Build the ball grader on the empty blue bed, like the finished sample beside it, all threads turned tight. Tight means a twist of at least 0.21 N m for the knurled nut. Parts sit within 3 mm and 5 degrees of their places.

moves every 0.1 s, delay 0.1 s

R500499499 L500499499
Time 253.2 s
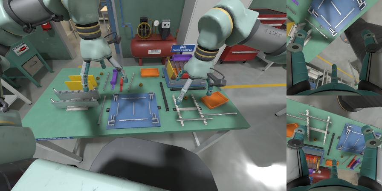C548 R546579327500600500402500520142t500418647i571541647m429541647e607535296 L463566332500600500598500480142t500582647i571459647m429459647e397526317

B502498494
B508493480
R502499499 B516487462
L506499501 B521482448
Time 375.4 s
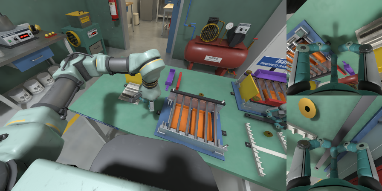C548 R673626316500600500536500593005t500483632i505512628m497501624e639558255 L507603330503599510407499537023t500520633i517490632m483490632e437557337

R498440499t500506496i502492499m496503504 L499486499
R498444499t500505496m496503503
R498453499i503493499
R498467499t500505496m498502501
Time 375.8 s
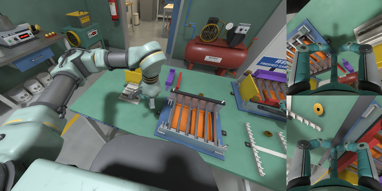C548 R673608316500600501536499593010t500483633i506511628m493504628e639550253 L507600331504599510407499537023t500520633i517490632m483490632e437555337

Rt500506496i501493499m500501500
R498491499t500507495i499493497m501499498
Rt500508495i498492497m503498498
R499498499t500506498i495495498m505497498
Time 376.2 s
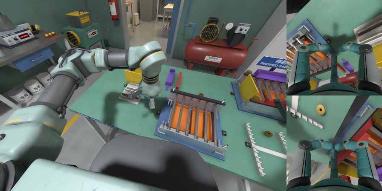C548 R673603316500600500536500593003t500489628i507505627m492503627e639548254 L507600330504599510407499537023t500520633i517490632m483490632e437555337

R499499499t500498505i504502506m496503506
hold
Rt500496503
hold
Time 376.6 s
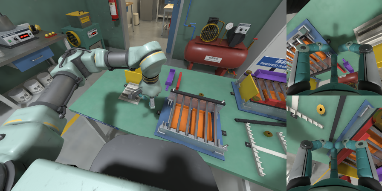C548 R673603316500600500536500593009t500487633i511506632m489506632e639548254 L507600330504599510407499537023t500520633i517490632m483490632e437555337

hold
R489502500500494500500t500495500i505503500m495503500
R480508502500487500500t500487502i512507500m488507500
R472519504500482500500t500488501i511506500
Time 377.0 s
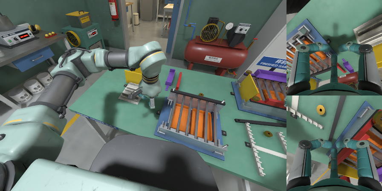C548 R671605317500600500531500595020t500481633i515509633m484509633e639548253 L507600330504599510407499537023t500520633i517490632m483490632e437555337

R471528504500481500500
R479530502500486500500t500497499m497502500
R488527501
R495517500t500500499
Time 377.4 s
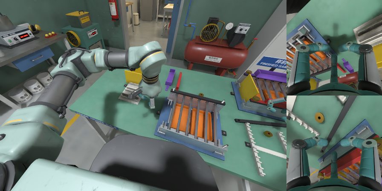C548 R664613318500600500514500599036t500473633i523513633m477513633e640552251 L507600330504599510407499537023t500520633i517490632m483490632e437555337

hold
hold
hold
hold
R499506498
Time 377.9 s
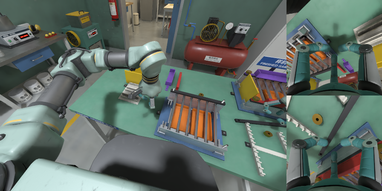C548 R663617318500600500513500599037t500474632i523513633m477513633e640554251 L507600330504599510407499537023t500520633i517490632m483490632e437555337

R500515497
R500523497
R500526498
R499527499
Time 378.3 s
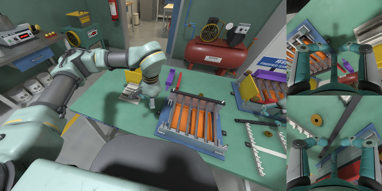C548 R664622318500600500513500599037t500474632i523513633m477513633e640556251 L507600331504599510407499537023t500520633i517490632m483490632e437555337

R499527499
R499525499
R499521499
R499513499
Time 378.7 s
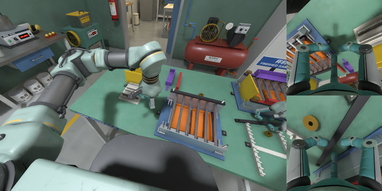C548 R664632318500600500513500599037t500474632i523513633m477513633e639561252 L507600330504599510407499537023t500520633i517490632m483490632e437555337

hold
hold
Rt500504500i496498500m504498500
Rt500512500i489494500m511494500
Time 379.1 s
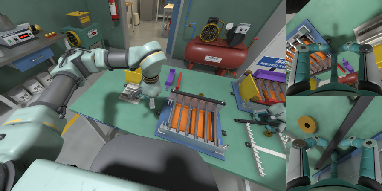C548 R664634318500600500513500599036t500474632i523513633m477513633e639562252 L507600330504599510407499537023t500520633i517490632m483490632e437555337

hold
Rt500499500i498499499m502499499
Rt500503495i495495493m505495493
Rt500509492i489491488m511491488
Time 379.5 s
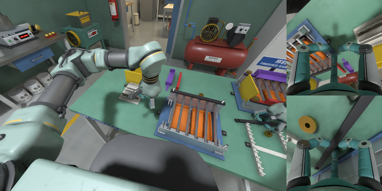C548 R664634318500600500513500599022t500479632i515510632m485510632e639562252 L507600331504599510407499537023t500520633i517490632m483490632e437555337

Rt500513491i485490487m515490487
Ri489491491m511491491
Rt500516491i492490494m508490494
Ri494490495m506490495
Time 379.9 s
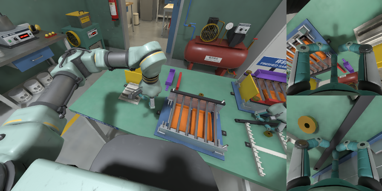C548 R664634318500600500513500599014t500479632i508509627m492509627e639562252 L507600330504599510407499537023t500520633i517490632m483490632e437555337

Ri494489495m506489495
hold
hold
R499486499t500516489i494488493m506488493
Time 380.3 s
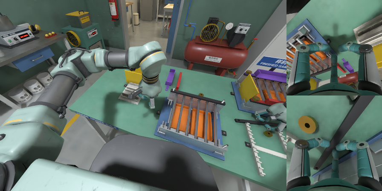C548 R664634318500600500513500599013t500479633i507509629m492509629e639562252 L507600331504599510407499537023t500520633i517490632m483490632e437555337

R499472499
R499454500
R498443499t500515489i496488493m504488493
R498437499
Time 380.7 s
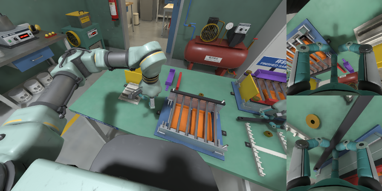C548 R664623318500600500513500599013t500479633i507509629m492509629e640557251 L507600330503599510407499537023t500520633i517490632m483490632e437555337

R498438499i497488494m503488494
R498446499i498488495m502489495
R498457499
R498473499
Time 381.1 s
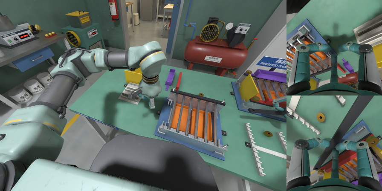C548 R664605318500600500513500599013t500479633i507509629m492509629e640549251 L507600331504599510407499537023t500520633i517490632m483490632e437555337

Ri499488495m501488495
R499494499
hold
Ri500488496m500488496
hold
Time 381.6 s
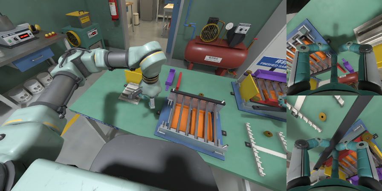C548 R664602318500600500513500599013t500479633i508508629m492508629e640548251 L507600330503599510407499537023t500520633i517490632m483490632e437555337

B500500498
B500500490
Rt500516488i501488496m499488497 B500500479
B500500468
B501500459
